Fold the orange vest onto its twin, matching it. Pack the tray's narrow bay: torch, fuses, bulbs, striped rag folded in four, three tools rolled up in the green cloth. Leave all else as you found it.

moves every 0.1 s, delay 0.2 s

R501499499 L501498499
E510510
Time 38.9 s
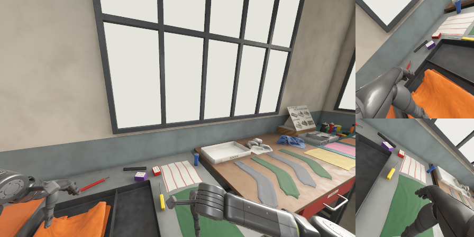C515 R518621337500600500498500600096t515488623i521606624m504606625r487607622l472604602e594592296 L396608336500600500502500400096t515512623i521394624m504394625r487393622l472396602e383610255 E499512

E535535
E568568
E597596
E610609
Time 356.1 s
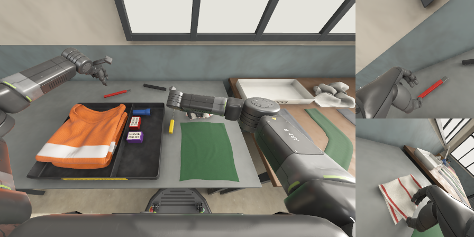C553 R525632360511599504592488537039t515520625i524574626m507574625r490540566l479539559e566573313 L398599396496599513533514407034t515478624i524429625m506429625r490459566l478461559e384550291 E500550

Rt500505500i500493500m500494500
R502502499t500505500i500493500m500494500
Rt500505500i500493500m500494500
Rt500505500i500493500m500494500
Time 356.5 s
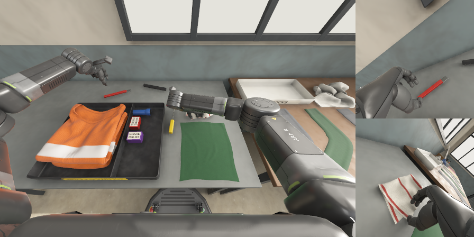C553 R525632360511599504592488537026t515525625i524565626m507567626r490540566l479539559e566573313 L398599396496599513533514407034t515478624i524429625m506429625r490459566l478461559e384550291 E500550

R502502499t500505500i500493500m500494500
Rt500505500i500493500m500494500
Rt501505500i500492499m500494500
Rt501505500i500492499m500494500
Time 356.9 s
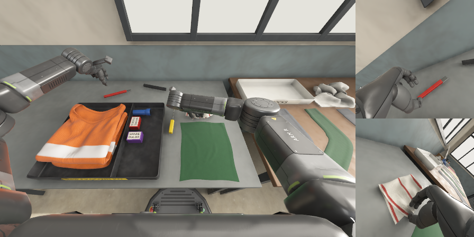C553 R525633360511599504592488537011t514531624i524556626m507559626r490540566l479539559e566573313 L398599396496599513533514407034t515478624i524429625m506429625r490459566l478461559e384550291 E500550

R502502499t500505500i500493499m500494500
Rt500505500i499495499m500494500
Rt500505500m500494499
Rt500506500m500495499
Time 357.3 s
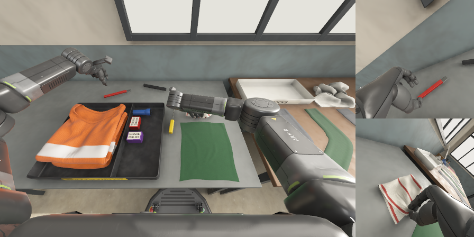C553 R526633360511599504592488537000t515536625i525550625m507552626r490540566l479539559e566573313 L398599396496599513533514407034t515478624i524429625m506429625r490459566l478461559e384550291 E500550

Rt501514495i497492497m499492496r500500499l500501499
Rt503528488i495486494m498486492r500500497l501501498
Rt505538480i493481490m497480487l501500497
Rr500500497l501500497
Rm499482489r500500497
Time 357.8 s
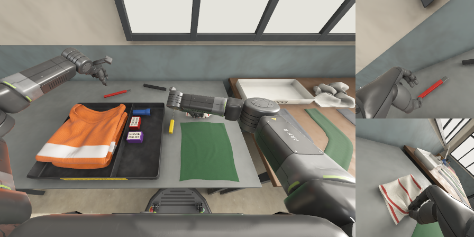C553 R526633361511599505592488537000t514537625i524549625m506549626r490540565l479539558e566573313 L398599396496599513533514407034t515478624i524429625m506429625r490459566l478461559e384550291 E500550

R501501499t505533482m499487491r500500497l500500498
Rt505532483i492481491r500500497l500500498
R501502499m499490493l500501498
Rr500501497l500501498
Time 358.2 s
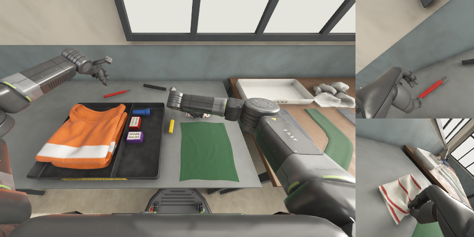C553 R526633360511599504592488537000t515542624i526550626m505542622r490540561l479539555e566573313 L398599396496599513533514407034t515478624i524429625m506429625r490459566l478461559e384550290 E500550

Rl500501498
Rl500501498
Rr499501499
Rl500501499
Rr500501499
R501502499r500501499
Rr500501499
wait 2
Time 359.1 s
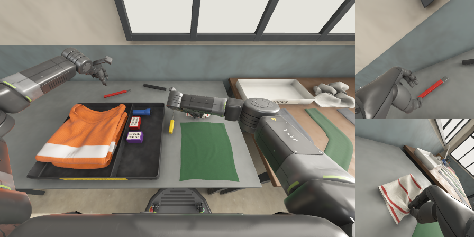C553 R526633360511599505592488537000t515542624i526550626m505542622r490543556l478542551e566573313 L398599396496599513533514407034t515478624i524429625m506429625r490459566l478461559e384550291 E500550

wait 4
R501498500500499500500
R502495500
R503491502500498500500
R503486502501497499500e504487503
R503483502501496499500e504480505
R503483502500496499500e504482504
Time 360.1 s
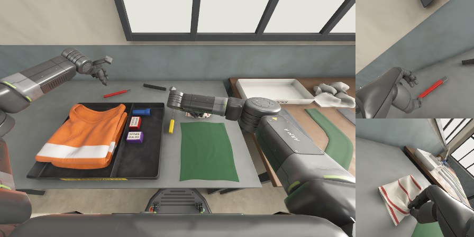C553 R526631361511599505591488539000t515542624i526550626m505542622r490543556l478542551e567571314 L398599396496599513533514407034t515478624i524429625m506429625r490459566l478461559e384550290 E500550

R503483502500496500500e504486503
R503484502500496500500e504485503
R503487502500497500500e503484503
R502490501500498500500e501486502
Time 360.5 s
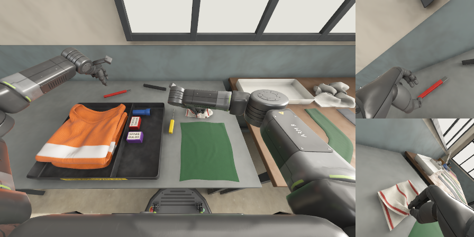C553 R527625362512599506589486543000t515542624i526550626m505542622r490543556l478542551e568566315 L397599396496599513533514407034t515478624i524429625m506429625r490459566l478461559e384550290 E500550

hold
hold
hold
R501499499
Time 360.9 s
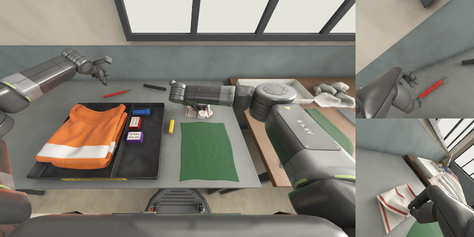C553 R527622363512599506588486546000t515542624i526550626m505542622r490543556l478542551e569561316 L397599396496599513533514407034t515478624i524429625m506429625r490459566l478461559e384550290 E500550

hold
R502497500500498500500 L504498498
R504496501501496499500e503492501 L508497497500502500500
R507493503501494499500e506485501 L515496496500504500500
R509491504501492499500e510482500 L521494495500506500500
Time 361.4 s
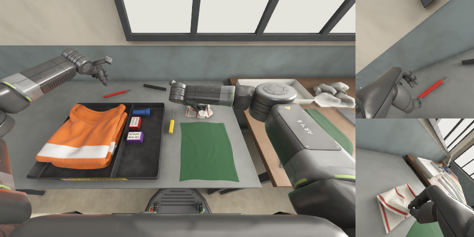C553 R528621363512599506587486548000t515542624i526550626m505542622r490543556l478542551e570559316 L398600395496599513533514407034t515478624i524429625m506429625r490459566l478461559e384550290 E500550

R512487506500489499500 L528493493500508500500
R514486507500486499500 L534493491500510500500
R515485508501484499500 L537494490500511500500
R515486508501483500500 L539494490500512500500
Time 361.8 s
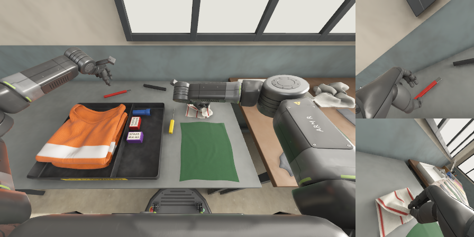C553 R531618365513599509580484558000t515542624i526550626m505542622r490543556l478542551e576553315 L407598394497599514525514404034t515478624i524429625m506429625r490459566l478461559e384550290 E500550

R515488508501484500500 L540495490500512500500
R516490508501485500500 L539496490500512500500
R516493507501485499500 L539497489500512500500e505497506
R515496507501485500500 L539498488500512500500
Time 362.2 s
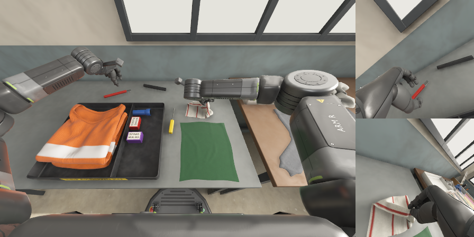C553 R536613369511599512567483573000t515542624i526550626m505542622r490543556l478542551e584550313 L420596391499599514511514402034t515478624i524429625m506429625r490459566l478461559e384550291 E500550

R515498506500485500500 L539498488500511500500
R515499506500486500500 L538499488500511500500
R515499506501486500500 L538499488499511500500
R515500506501486501500 L538500487499512500500
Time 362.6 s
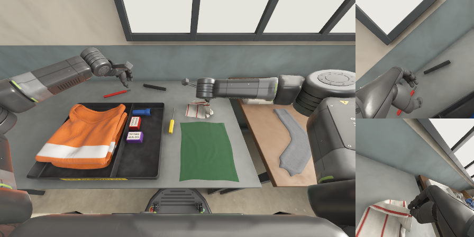C553 R542612372509598515548483586000t515542624i526550626m505542622r490543556l478542551e595547308 L437596386501599514493514401034t515478624i524429625m506429625r490459566l478461559e386549293 E500550

R515499506500486500500 L538500487499512500500e509498509
R514499506500487500500 L538501486500511500500e510498509
R513500505500487500500 L538501486500511500500
R514500505500487501500 L537503486499511500500
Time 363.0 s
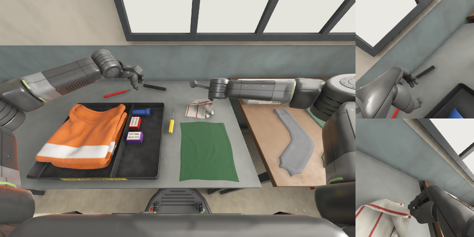C553 R547612375506598517533482593000t515542624i526550626m505542622r490543556l478542551e602547304 L450596382503599513479513403034t515478624i524429625m506429625r490459566l478461559e388550295 E500550

R514502504500487500500 L537504486499511500500
R514501504501488500500 L537504485499511500500
R512501504501489500500 L534504485499510500500
R510501503500491500500 L528503487499509500500e510500508
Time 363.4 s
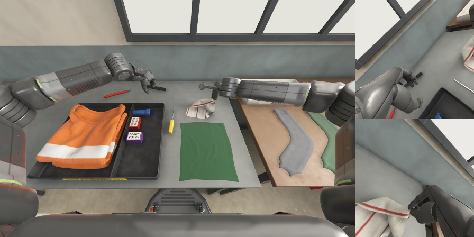C553 R553613378503598517514483598000t515542624i526550626m505542622r490543556l478542551e610547298 L467598376504599511463512408034t515478624i524429625m506429625r490459566l478461559e394551300 E500550

R507501502500493500500 L522502490500507500500e509499507
R505500501500495500500 L517502492500505500500
R503500500500496500500 L511501495500503500500
hold
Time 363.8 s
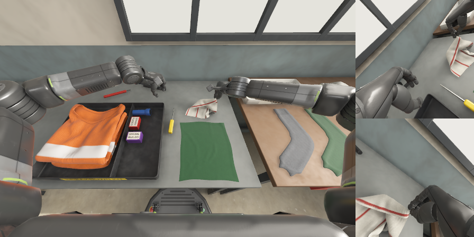C553 R556613379501598518503482598000t515542624i526550626m505542622r490543556l478542551e612547296 L477599372505599510453511412034t515478624i524429625m506429625r490459566l478461559e397550302 E500550

L500499499500501500500
hold
hold
hold
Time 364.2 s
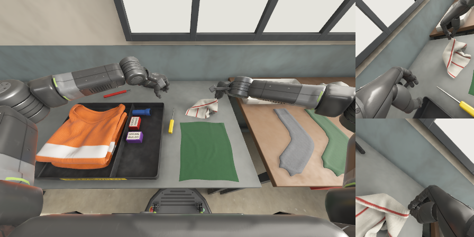C553 R557614379500598518499482598000t515542624i526550626m505542622r490543556l478542551e613547295 L480600371505599509451511414034t515478624i524429625m506429625r490459566l478461559e398551303 E500550

hold
L499499499
R498499499 L498499499
hold
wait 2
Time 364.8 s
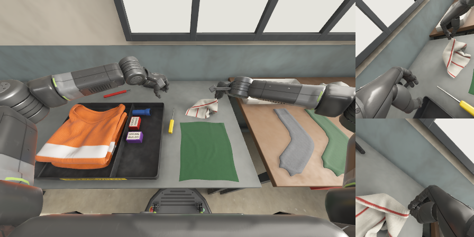C553 R557614379500598518499482598000t515542624i526550626m505542622r490543556l478542551e613547295 L479600371505599509450511414034t515478624i524429625m506429625r490459566l478461559e398551303 E500550

R500498500 L504499498
R500499502 L509500497
R499499504501499500500 L516501496
R499500505502498501500 L520502495500499500500
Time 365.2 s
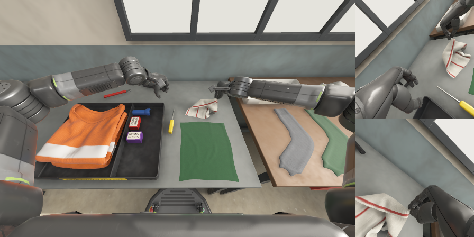C553 R557614379500598518499482598000t515542624i526550626m505542622r490543556l478542551e613547295 L480600371505599509451511414034t515478624i524429625m506429625r490459566l478461559e398551303 E500550

R498500506502497501500 L525504495
R498501508502497500500 L529506494500499500500
R496502510502497500500 L531509494500499500500e523504512
R496502511502497500500 L530511495500498500500e524504511
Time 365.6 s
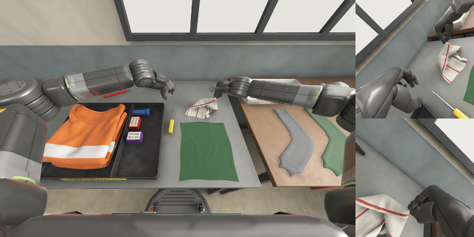C553 R556614382499598519497481598000t515542624i526550626m505542622r490543556l478542551e612548295 L489601369505599509451511413034t515478624i524429625m506429625r490459566l478461559e403552306 E500550

R496503512502497500500 L529513496
R495503513502496500500 L529515497500498500500
R493505513502496500500 L527518497500498500500
R493504513503496501500e490503509 L525520498500498500500
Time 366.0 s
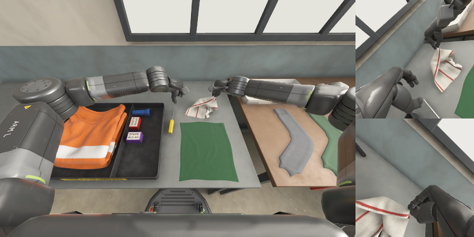C553 R554617388498598522492478597000t515542624i525549626m505542622r490543556l478542551e609549298 L503608368505599509453510412034t515478624i524429625m506429625r490459566l478461559e415555312 E500550

R491505513503496500500 L522523499500498499500
R491505513502496500500 L519524499500498499500
R491504512501497500500 L515521499501498500500e519512502
R493504510501497500500 L512519498501498500500e515509501
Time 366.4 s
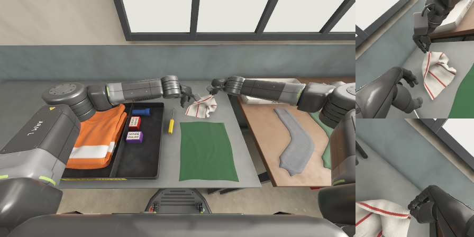C553 R552618393497597524487475596000t515542624i525549626m505542622r490543556l478542551e606550300 L511615367505600508456510411034t515478624i524429625m506429625r490459566l478461559e422560314 E500550

R494503507 L509514498
R496503504501499500500 L505511499500499500500
R496500502 L503505499
hold
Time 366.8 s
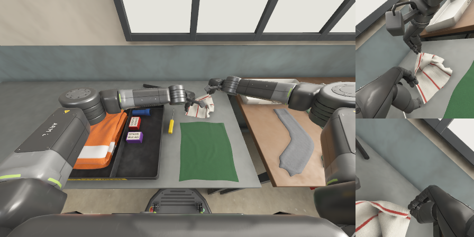C553 R549621397496597525484474595000t515542624i525549626m505542622r490543556l478542551e601552304 L516623367504599509458510410034t515478624i524429625m506429625r490459566l478461559e429565314 E500550

hold
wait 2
L499500501499497500500
L499502503499494500500
L500506505498492501500
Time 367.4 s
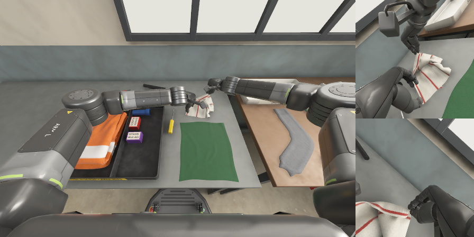C553 R549621397495597526484474595000t515542624i525549626m505542622r490543556l478542551e601552304 L516624367504599509458510410034t515478624i524429625m506429625r490459566l478461559e430565314 E500550

L500508505497491501500
L500510504497493501500
L500511502499495500500
L499510500
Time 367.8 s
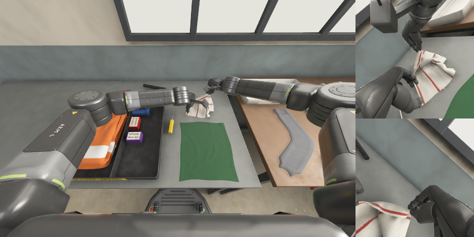C553 R549621397495597526484474595000t515542624i525549626m505542622r490543556l478542551e601552304 L517626369503600506467507406034t515478624i524429625m506429625r490459566l478461559e433567314 E500550

L499507499500499500500
hold
hold
L499499499
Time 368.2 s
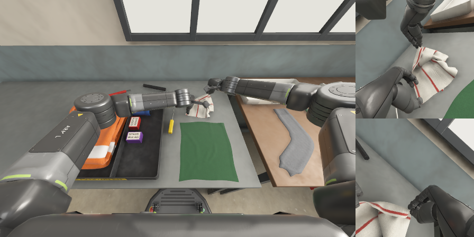C553 R549621397495597526484474595000t515542624i525549625m505542622r490543556l478542551e601552304 L516631370502600505471506404034t515478624i524429625m506429625r490459566l478461559e436569314 E500550

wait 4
L499500499
L499502499
L499503499
L500502499
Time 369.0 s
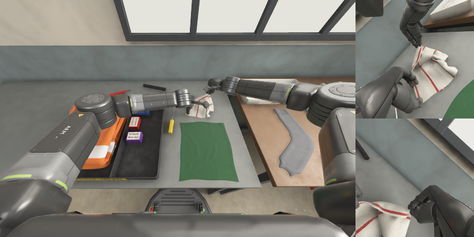C553 R549621397495597526484474595000t515542624i525549626m505542622r490543556l478542551e601552304 L517631370502600505471505404034t515478624i524429625m506429625r490459566l478461559e436569314 E500550

L500502500
L499502500
L499503499
L499502499
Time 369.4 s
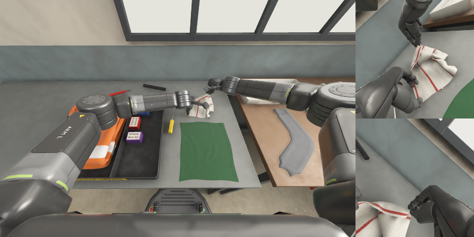C553 R549621397495597526484474595000t515542624i525549625m505542622r490543556l478542551e601552304 L517633370502600505471505404034t515478624i524429625m506429625r490459566l478461559e436570314 E500550

L499503499t500501500
hold
hold
Lt500499500i500502500m500502500
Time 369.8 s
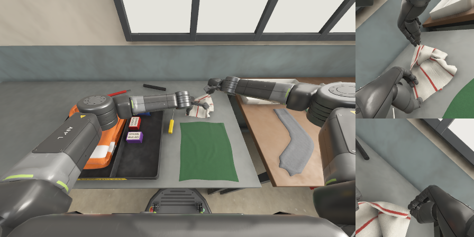C553 R549621397495597526484474595000t515542624i525549626m505542622r490543556l478542551e601552304 L517633370502600505471506404034t515478624i524429625m506429625r490459566l478461559e436571314 E500550

Lt501497500i500504500m500504500
Li500504500
Li500505500m500504500
Lt501497500i500505500m500504500
Li500505500m500504500
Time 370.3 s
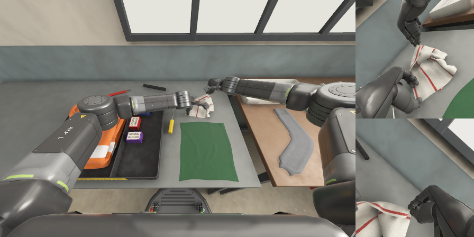C553 R549621398495597526484474595000t515542624i525549626m505542622r490543556l478542551e601552304 L517633370502600505471505404030t514477624i524432625m506432625r490459566l478461559e436571314 E500550

Lt500497501i500505500m500504500
Lt500497501i500505500m500504500
Lt500496500i500505500m500504500
Lt501495500i500505500m500504500
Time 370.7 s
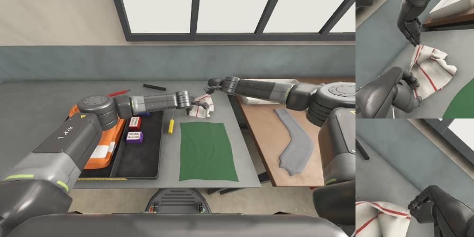C553 R549621398495597526484474595000t515542624i525549626m505542622r490543556l478542551e601552304 L517633370502600505471505404021t514474624i524439625m506437625r490459566l478461559e436571314 E500550

Lt501495500i500505500m500504500
Lt501495500i500505500m500504500
Lt501495500i500506500m500504500
Lt500495500i500506499m500504500
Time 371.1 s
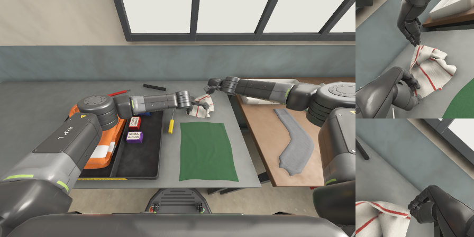C553 R549621398495597526484474595000t515542624i525549626m505542622r490543556l478542551e601552304 L517633370502600505471505404012t514470624i524445626m506442625r490459566l478461559e436571314 E500550

Lt500496500i500506498m500504500
Lt500496500i500504499m500505500
Lt500496500m500505500
Lt501495500m500505500
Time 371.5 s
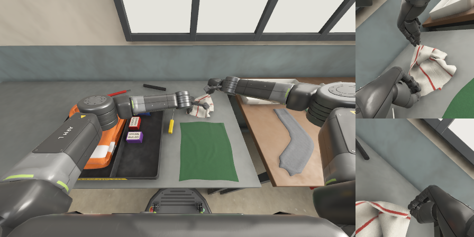C553 R549621398495597526484474595000t515542624i525549626m505542622r490543556l478542551e601552304 L517633370502600505471505404000t515464624i524452625m506447625r490459566l478461559e436571314 E500550

Lt501495500
Lt501494500
L498503500t501493500
Lt501492499
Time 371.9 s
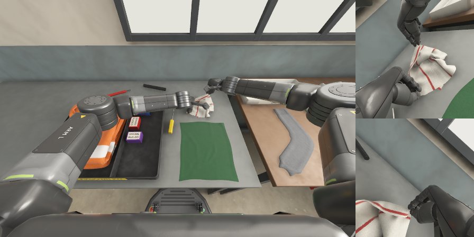C553 R549621398495597526484474595000t515542624i525549626m505542622r490543556l478542551e601552304 L517633370502600505471506404000t514462625i524453625m506452626r490459566l478461559e436571314 E500550

Lt501490497i498504499m500504498
L498503499t502479491i496510496m499510494r500500498l501500498
Lt504468483i494515493m498516490r500500497
L498502499t505464480i493516492m498517489r500500497l501500497
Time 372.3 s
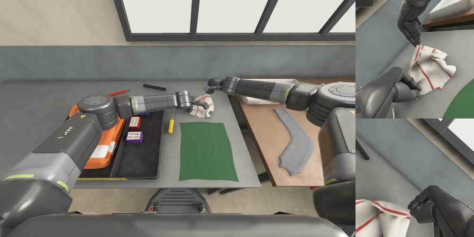C553 R549621398495597526484474595000t515542624i525549626m505542622r490543556l478542551e601552304 L517633370502600505471506404000t515459626i525452625m506452626r490459566l478461559e436571314 E500550

Lt505466481r500500497
Lm498515490r500500497l500500498
L498502499r500500497l500500498
Lr500500497l500499498
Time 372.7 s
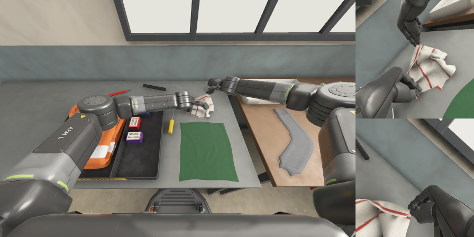C553 R549621397495597526484474595000t515542624i525549626m505542622r490543556l478542551e601552304 L517634370502600505471506404000t515454624i524454624m506454625r490460562l479460556e436571314 E500550

Ll500499498
L498503499t504468482r500499497l500499498
Ll500499498
Ll500499498
Lr499499499
hold
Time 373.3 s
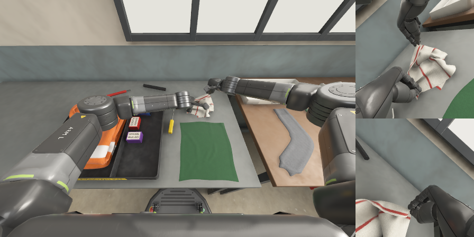C553 R549621398495597526484474595000t515542624i525549626m505542622r490543556l478542551e601552304 L517634370502600505471506404000t515454624i524454624m506454625r490459557l478458551e436571314 E500550

Lr500499499
Lr500499499
hold
hold
Lr500499500
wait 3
L499496500499500501500
L498493502497500501500
L498489503497500501500
L498488502497500501500
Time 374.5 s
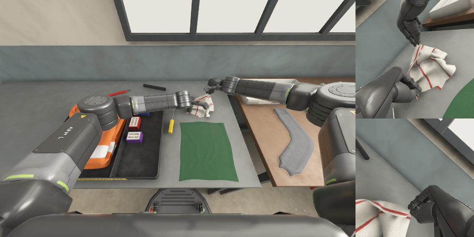C553 R549621398495597526484474595000t515542624i525549626m505542622r490543556l478542551e601552304 L517633370501600504471505404000t515454624i524454624m506454625r490457556l478458551e437571314 E500550

L499491500
L499495500
Lt500503501i499496501m500495501r500501501l501500501
Lr500502504l501501504
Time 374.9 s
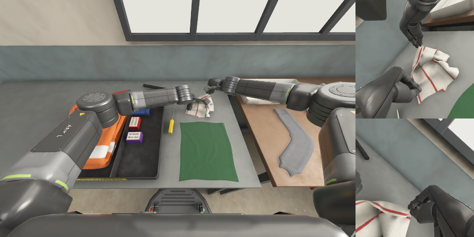C553 R549621397495597526484474595000t515542624i525549626m505542622r490543556l478542551e601552304 L516630371500600501471501404000t515454624i524454624m506454625r490457556l478458551e437568314 E500550

Lr500502506l501502506
Lt502483493i497508497m500507496r500501502l500501502
Lt501484494r500499497l500500498
Lt501492497i499505498m500504498r500500497
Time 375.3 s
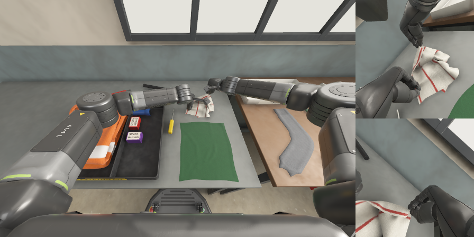C553 R549621397495597526484474595000t515542624i525549626m505542622r490543556l478542551e601552304 L516630371500600501471501404000t515456624i524449626m506450625r490459561l479460556e437568314 E500550

Lt500500499i500501499m499499500r500499497l500499498
Lt500501499m499498500r500500501l500499500
Lt500499499m499499500r500500503l501500502
Lt501498499m499500500
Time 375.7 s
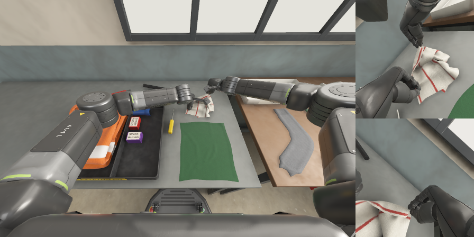C553 R549621397495597526484474595000t515542624i525549626m505542622r490543556l478542551e601552304 L516630371500600501471501404000t516456624i524449626m506450625r490458557l478459552e437568315 E500550

Lt501499499i500501500
L500498501t500508501i501493502m500491502r500500502l500500502
L501497502t500521501i501481501m500481501
L501497503501500500500t500526501i501478500m501477500r499500503
